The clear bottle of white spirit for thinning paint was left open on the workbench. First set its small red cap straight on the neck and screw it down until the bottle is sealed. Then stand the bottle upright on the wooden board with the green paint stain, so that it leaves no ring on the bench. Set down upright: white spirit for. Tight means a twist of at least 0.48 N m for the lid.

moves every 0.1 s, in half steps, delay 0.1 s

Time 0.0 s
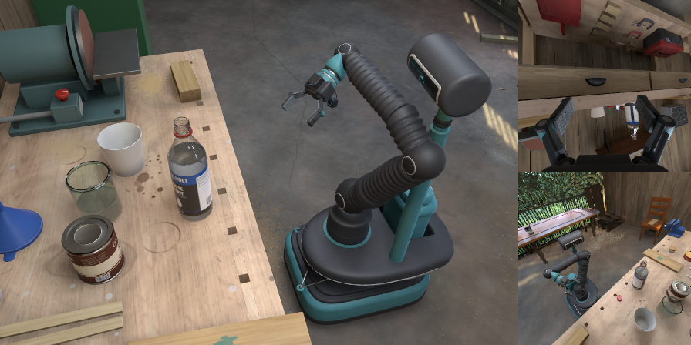C543 R525691508434552445562495421096e603688456

hold
R500496500
R500484500e500484500
R500468500e500466500
R500456500e500456500
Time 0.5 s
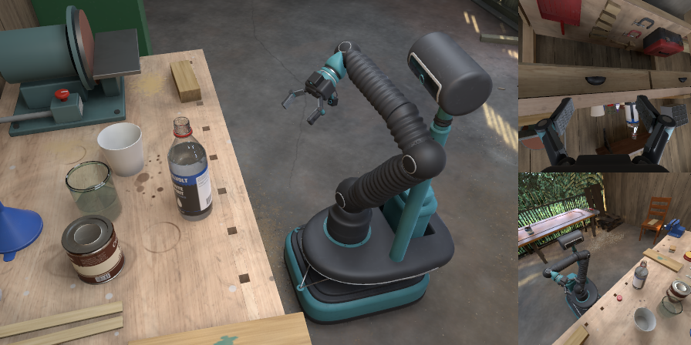C543 R525688508434552445562495421096e603685456

R500448500e498454502
R500448500e498454502
R500452502e498454502
R500458500e500456500
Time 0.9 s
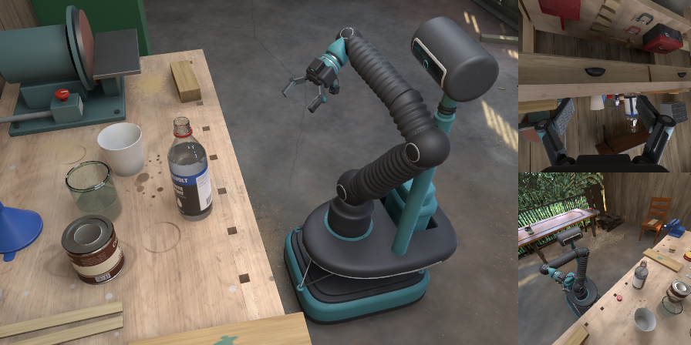C543 R525677508434552445562495421096e602675456

R500456500e500456500
R500458500e500456500
R500456500e500456500
R500460500e500458500
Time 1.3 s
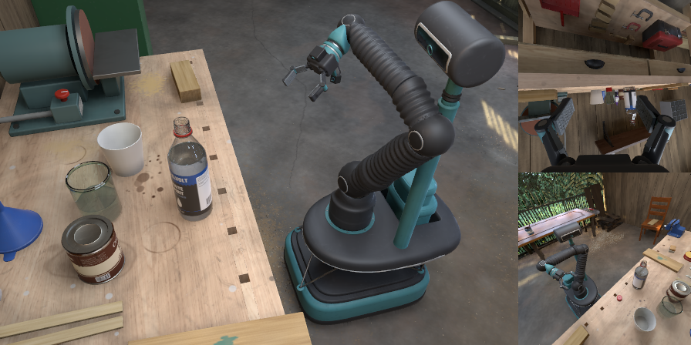C543 R525666508434552445562495421096e602666456

R500472500e502462498
Re502478498
R500498500
hold
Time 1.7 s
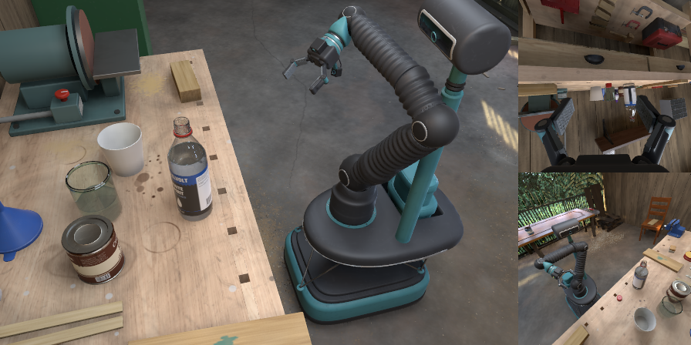C543 R525664508434552445562495421096e603661456

hold
hold
R486480527510500505500
R474462556523498512494
R461448581533496518500
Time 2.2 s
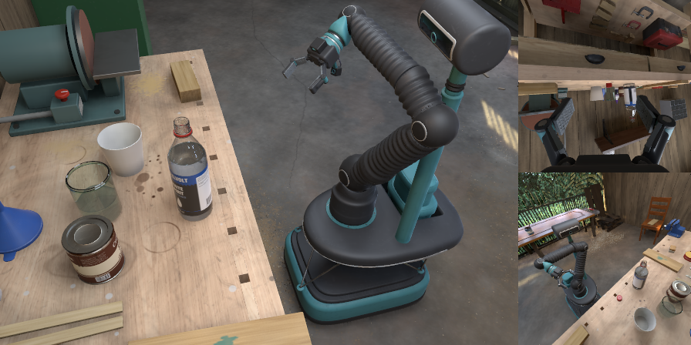C543 R522660514432553449562504422096e601658460

R456440591539496519490
R453438599541496519500
R453440601543496519488
R444444596548490523500
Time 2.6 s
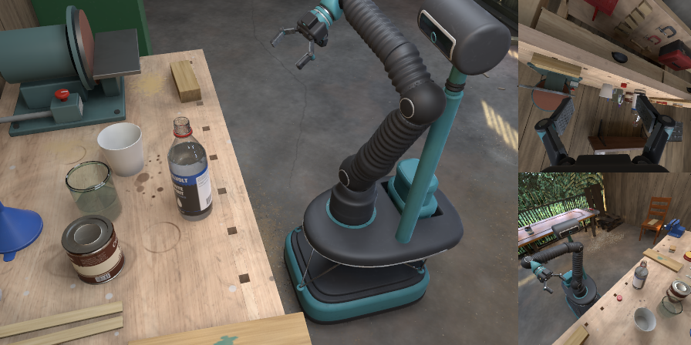C543 R514649531427557461563531428087e594651474

R435452581554482522500
R427472543556474522497
R424490501556466522496
R427508459554458520500
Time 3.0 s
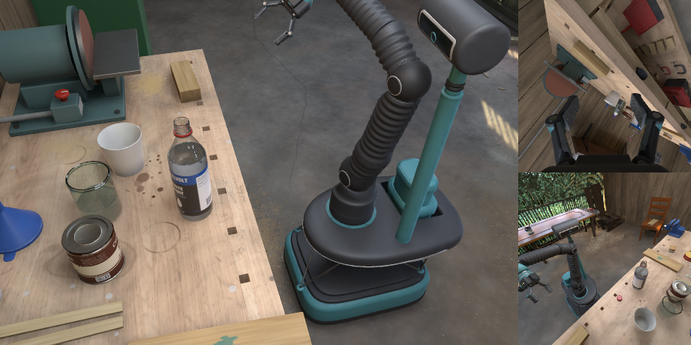C543 R498642544424558471565566462080e592647487

R431518433549452519500
R438522416547450519500
R444522412548452521497
R451520405546452523500
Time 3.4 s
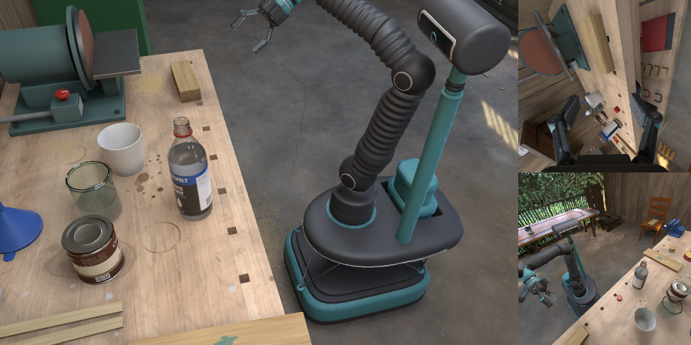C543 R486645530427559467561579505078e598647492

R457520401546450525500
R463520396544450525500
R471516394544450527497
R476516391542450529500
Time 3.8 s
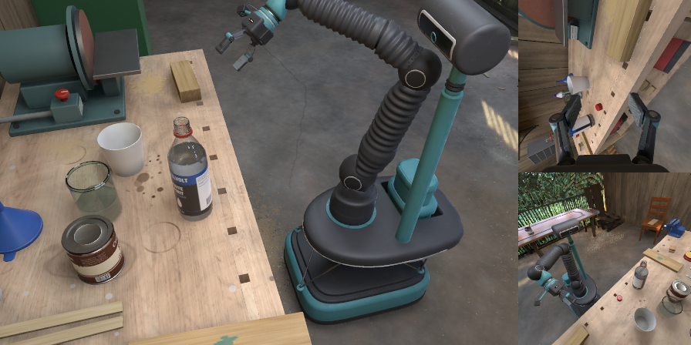C543 R477649510429559461537578550075e602647499

R484514389542450529500
R492514386540450531500
R498512386540450533496
R504512389539452535500
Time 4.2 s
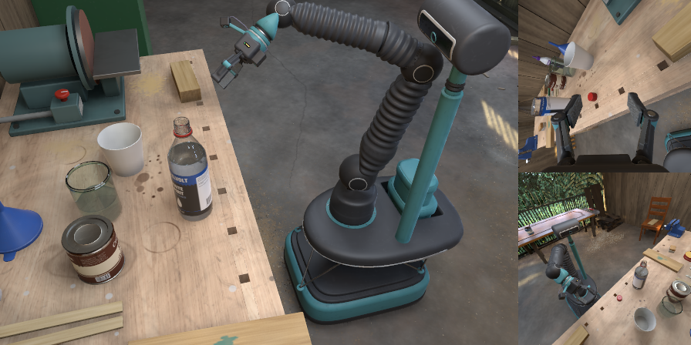C543 R473652484432556453493559581070e605647506

R507514395539452535500
R506516409539454535497
R499520426537456536490
R490522449534464532500
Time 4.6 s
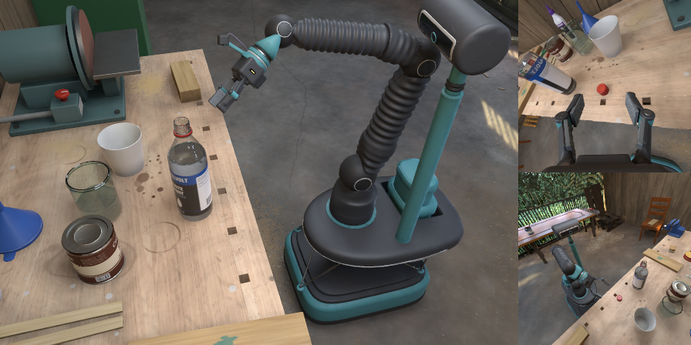C543 R473656465435553446454528584060e604647512

R486522469532470528495
R485520481526476522500
R487518487519482517500
R493510492511490509500
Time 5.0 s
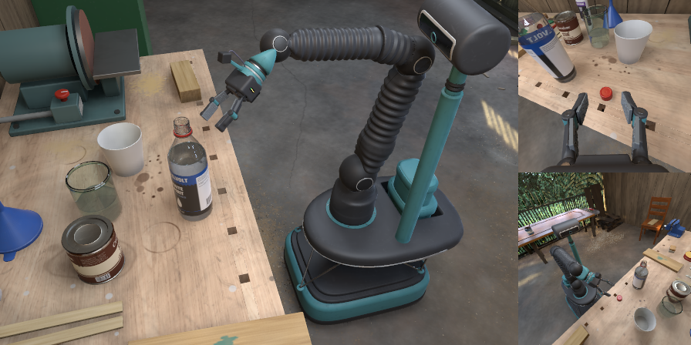C543 R470659460436553445437505578055e600646513

R500502498504496504500
R500500500
hold
R500500500
R496508494500500500497
